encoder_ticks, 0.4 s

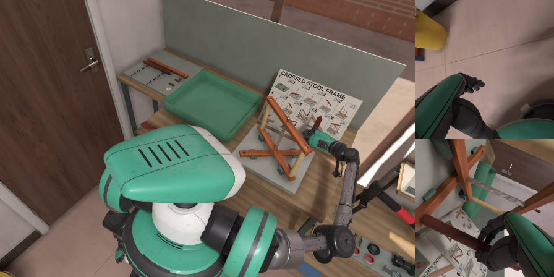R joints 63 51 -38 70 121 -56 -142, 694 -286 1026, 91 25 -33, -27 96 -4, 15, tips 15 32 124, 24 62 125, 6 62 125, -10 43 56, -22 42 51. L joints -9 10 4 25 12 -20 98, -5 334 321, 5 -47 -88, 40 -80 45, 96, tips 15 12 123, 21 -106 124, 4 -106 125, -13 -107 122, -28 -104 102. Torso joints 231. Base. Camera -224 -171 1829, 61 27 -75, 46 -88 6
2759,2628,1616,2839,3429,1410,430,15,15,32,124,24,62,125,6,62,125,-10,43,56,-22,42,51,1947,2162,2095,2332,2185,1816,3160,96,15,12,123,21,-106,124,4,-106,125,-13,-107,122,-28,-104,102,231,0,0,2048

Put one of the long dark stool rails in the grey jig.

2759,2629,1616,2839,3429,1411,430,18,16,30,124,24,63,125,6,64,125,-10,43,56,-22,42,51,1947,2162,2095,2332,2186,1816,3160,96,15,12,123,21,-106,124,4,-106,125,-13,-107,122,-28,-104,102,231,0,0,2048
